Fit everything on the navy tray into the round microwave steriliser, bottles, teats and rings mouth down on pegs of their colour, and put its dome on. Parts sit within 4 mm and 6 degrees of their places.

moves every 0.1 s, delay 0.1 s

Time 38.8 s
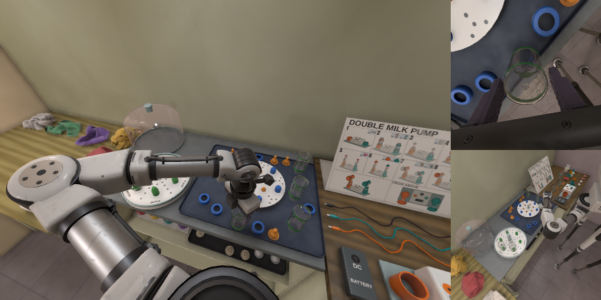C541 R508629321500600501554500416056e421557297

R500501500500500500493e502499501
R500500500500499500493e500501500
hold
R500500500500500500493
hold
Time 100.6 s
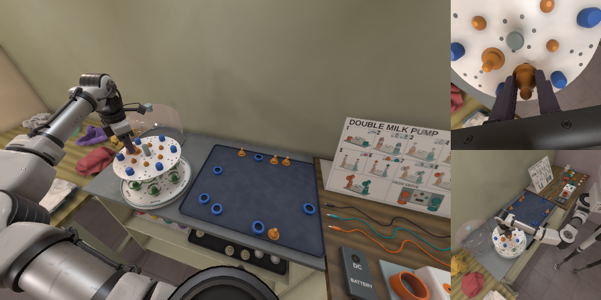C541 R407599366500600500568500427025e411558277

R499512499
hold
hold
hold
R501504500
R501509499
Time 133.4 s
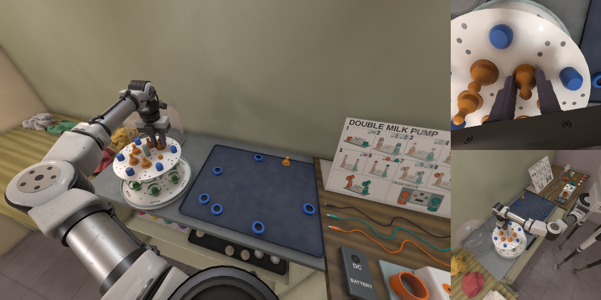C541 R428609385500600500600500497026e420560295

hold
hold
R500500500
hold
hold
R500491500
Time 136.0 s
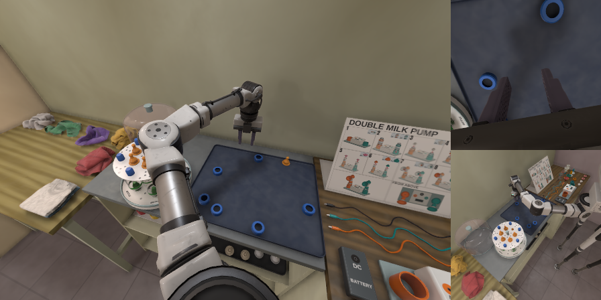C541 R524615397500600500598500479042e462560331

R553518506500503500500e543511516
R553519507e544512513
R553520506501502499500e546514512
R552520506501503500500e548513508
R551521506500503500500e550513504
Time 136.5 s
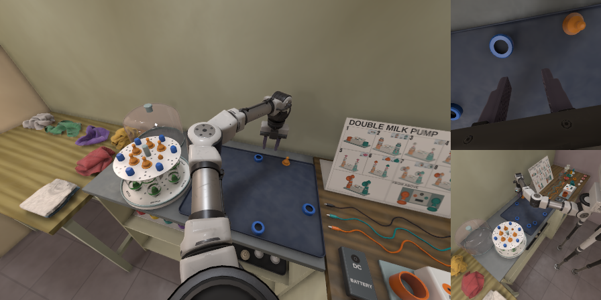C541 R553626400500600500597500475042e487567338

R549521506500503500500e552513501
R545521505
R533518504501502500500
R519514503
R508507502
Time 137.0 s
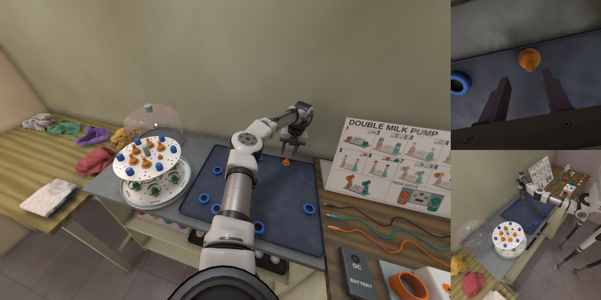C541 R574636403500600500596500471042e510574338

hold
hold
hold
R500506500
R501513500
R501521500
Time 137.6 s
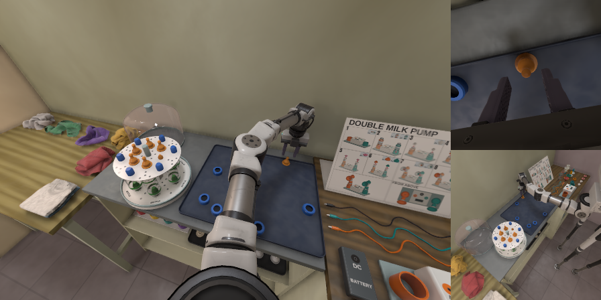C541 R574638403500600500596500471042e511576338

R500525500500500500497
R500523500
R500516500
R500509499
R500502500500500500497
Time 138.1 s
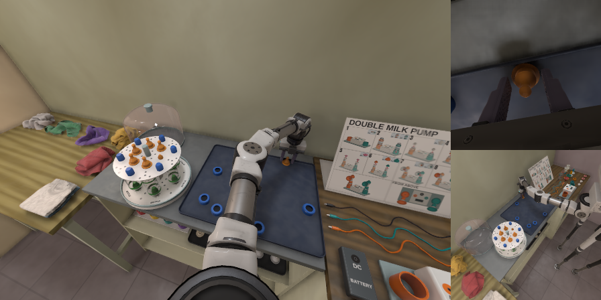C541 R574649403500600500596500471039e512581337

hold
R500500500500500499497
hold
R500500500500500500497
hold
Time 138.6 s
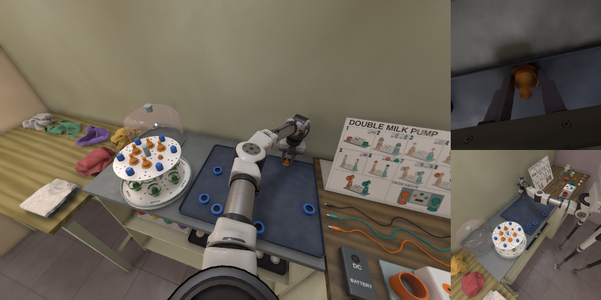C541 R574649403501600500596499471030e512581337

R500500500500500500497
hold
R500500500500500500497
hold
R500500500
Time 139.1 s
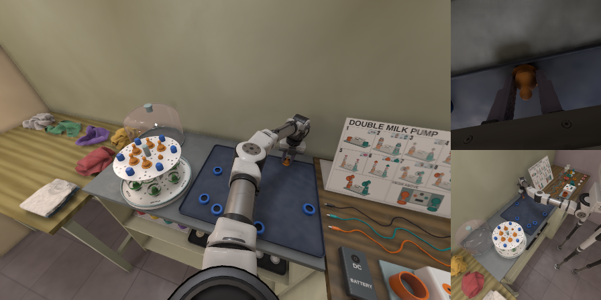C541 R574649403501600500596499471027e512581337

R500496500500500500497
R499488500e498489501
R492478498
R480469496500500500497
R467467494
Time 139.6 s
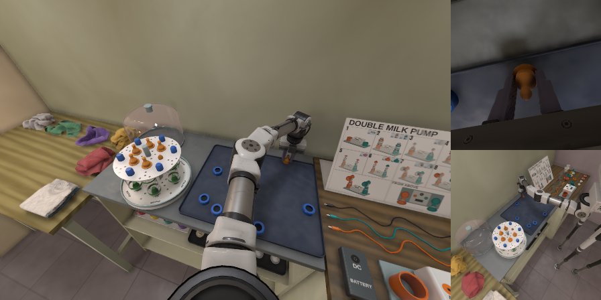C541 R572643402501600500596499471026e505575338

R458469492
R454472490e447480498
R452474489
R450477489
R449479489e452487489
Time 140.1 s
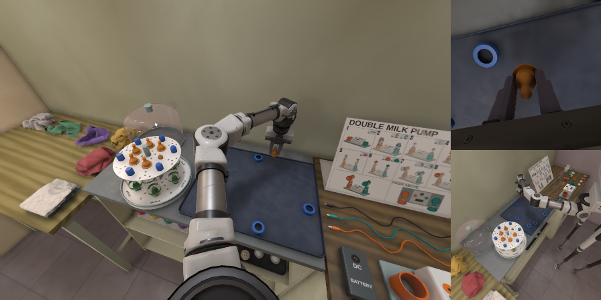C541 R548626397501600501596499471026e477566337

R449480489e453486485
R450480489e456487483
R449481489e458489481
R448483489e460490479
R448484489e462490477
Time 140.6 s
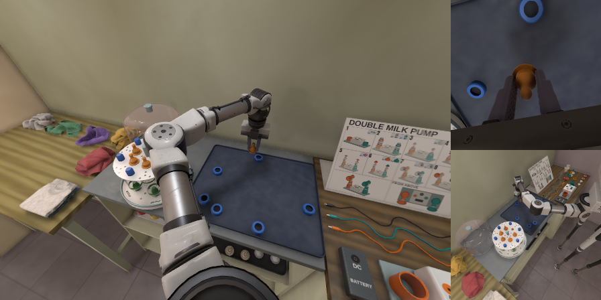C541 R518615390501600501596500471026e453559326

R449484489e464492476
R449484489e466492474
R448485489e468493473
R447486489e470494472
R448487489e472497472
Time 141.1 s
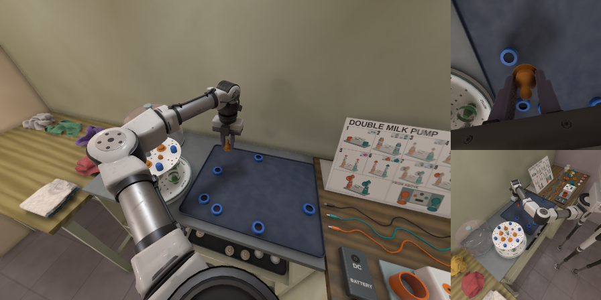C541 R492607385501600501596500471026e434555312

R448488488e475496472
R448489488e477495471
R447489489
R446490489
R446492488e483499474
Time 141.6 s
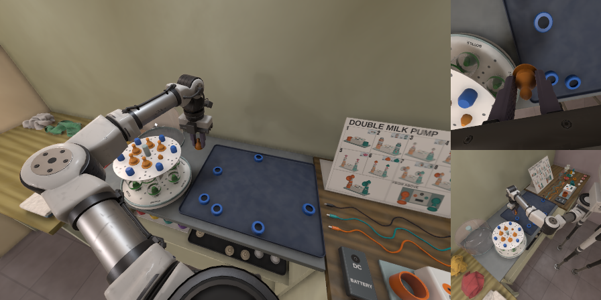C541 R460600378501600501596500471026e422554296

R447494488e485498474
R448497489e487501477
R450502489e488504479
R461507491e491504484
R476511495
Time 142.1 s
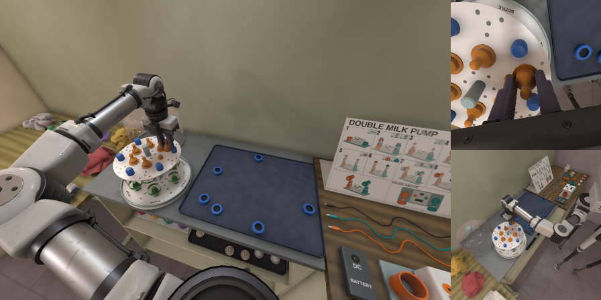C541 R436600372500600500596500471026e415555284

R488510498
hold
hold
hold
hold
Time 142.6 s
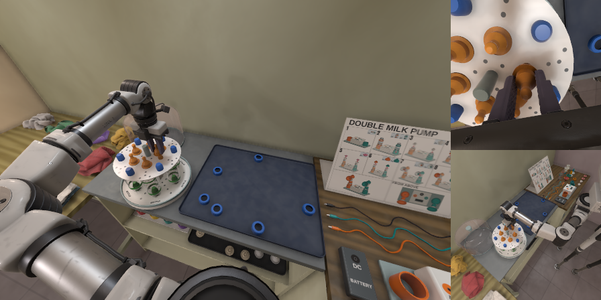C541 R431603371500600501596500471026e414557283

R501508500
R501516500
R500517500
R500513500500500500512
R501507500
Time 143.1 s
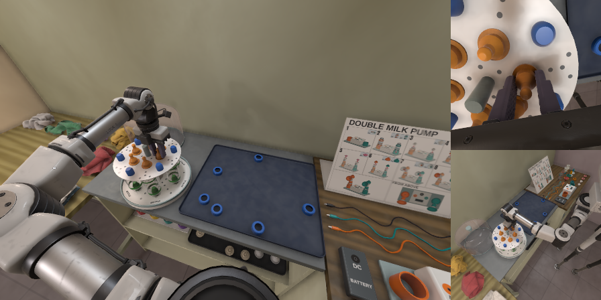C541 R431609371500600500596500471026e413560283

hold
R500500500
hold
hold
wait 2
R500492500
